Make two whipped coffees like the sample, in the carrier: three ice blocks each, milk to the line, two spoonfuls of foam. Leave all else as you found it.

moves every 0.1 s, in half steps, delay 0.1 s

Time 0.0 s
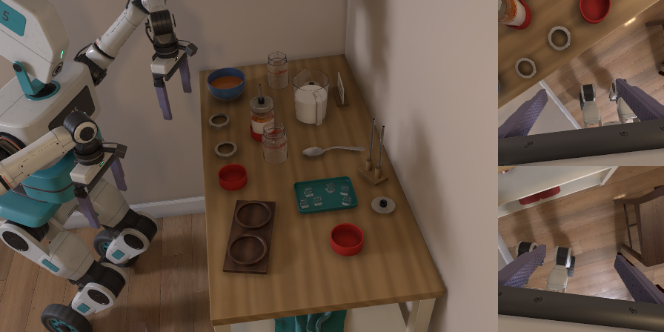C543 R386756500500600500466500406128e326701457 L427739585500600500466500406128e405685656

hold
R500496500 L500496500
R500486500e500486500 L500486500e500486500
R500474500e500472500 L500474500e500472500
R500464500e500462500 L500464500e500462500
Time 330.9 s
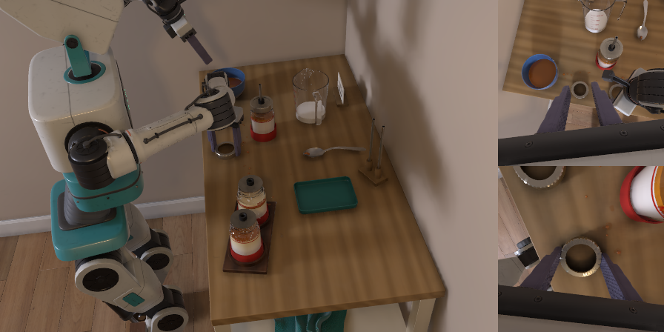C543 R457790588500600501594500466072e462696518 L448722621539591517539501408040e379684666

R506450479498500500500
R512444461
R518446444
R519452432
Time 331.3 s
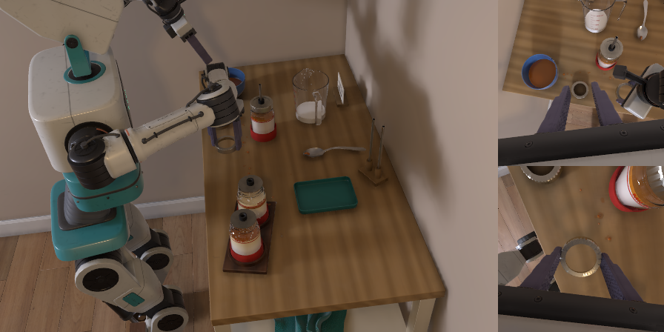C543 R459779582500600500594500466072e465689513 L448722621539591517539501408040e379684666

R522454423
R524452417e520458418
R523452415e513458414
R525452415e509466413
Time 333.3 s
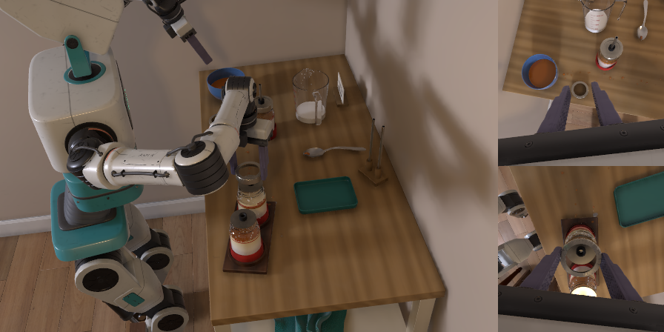C543 R479747514500600501594500466072e462671440 L448722621539591517539501408040e379684666

L503504492502486498540
L505508487502476496540
L506510483502468496540
L508510481502464496524e552470477
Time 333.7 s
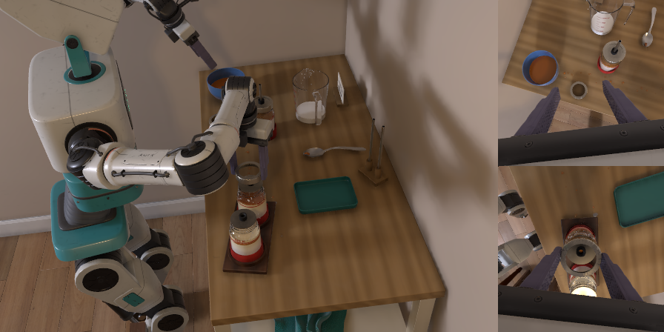C543 R479747514500600501594500466072e462671441 L449723619538590523551500414085e383683665

L508510481504464496500e547454473
R500500500 L506510479504464496500e545446467
L506512479502464498500e542446463
L506512481502464498500e540446458
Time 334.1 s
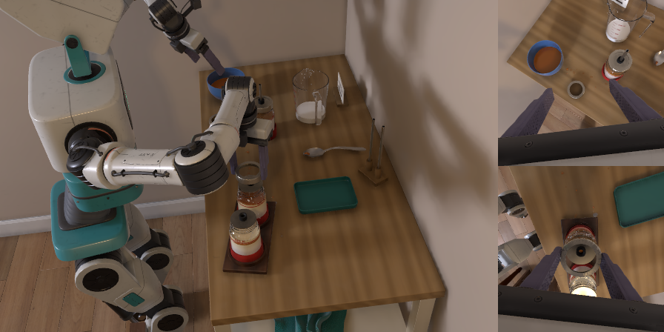C543 R479747514500600501594500466072e462671441 L450726614532588535573501432104e395674659

L504510481504464498500e539444454
L504510479504464498500e539444448
L504510478504464498500e536448444
L504510479504464498500e534458444
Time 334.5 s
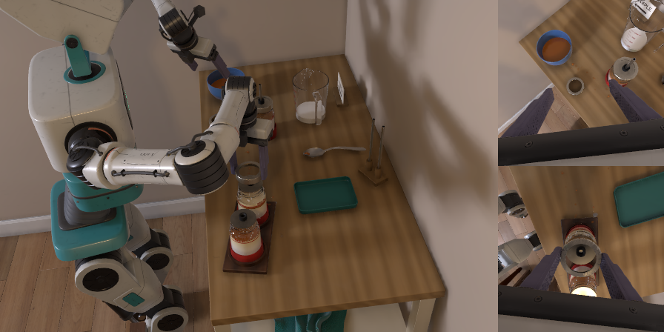C543 R479747514500600501594500466072e462671441 L451728610522586546589501455104e404662648

L504512479504464498500e532464442
L504512479504464498500e535476446
L504510478504464498500e532478444
L502512478504464500500e528478443
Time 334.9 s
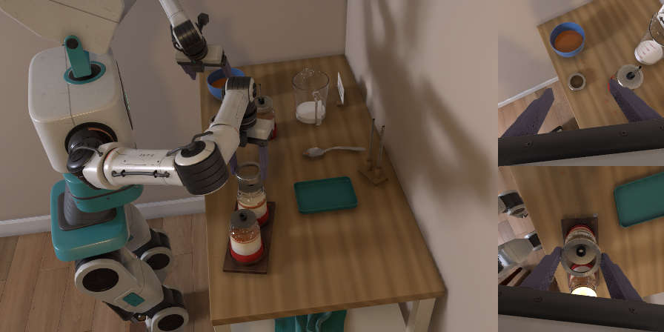C543 R479747514500600501594500466072e462671441 L452730606509584553598501482104e412654635

L502510478504466500500e531490447
L504510478504466500500e532504455
L504512478504464500500
L502512478504464500500
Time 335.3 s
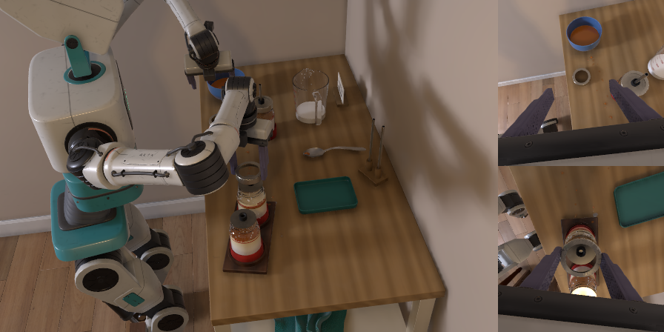C543 R479747514500600501594500466072e462671441 L453733601494582557600501510104e419652624

L502510476504464502500
L502510476504464502500
L502512476504464502500
L502512476504464502500
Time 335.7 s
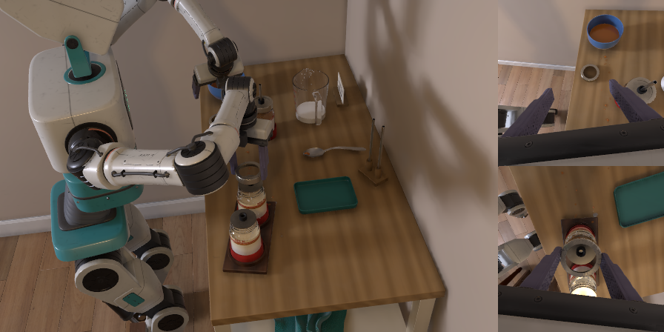C543 R479747514500600501594500466072e462671441 L453735595477580555593501538104e425656615

L503512474504466502500
L503510474504466502500
L503510474504464502500
L503512474504464504500
